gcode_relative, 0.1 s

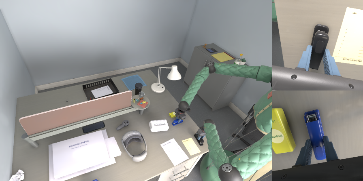R 722 71 48, 0 0 -100, -75 66 0, 27. L 491 181 47, 0 0 -100, 78 62 0, 27. Base. Camera 801 1202 1345, 23 -70 -68, -92 -38 7

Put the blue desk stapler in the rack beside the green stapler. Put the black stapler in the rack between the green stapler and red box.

T1 G91 G1 X0.4 Y0.1 Z4.4 A0.0 B0.0 C0.0 S17.8
T2 G91 G1 X0.4 Y0.0 Z4.2 A0.0 B0.0 C0.0 S18.1
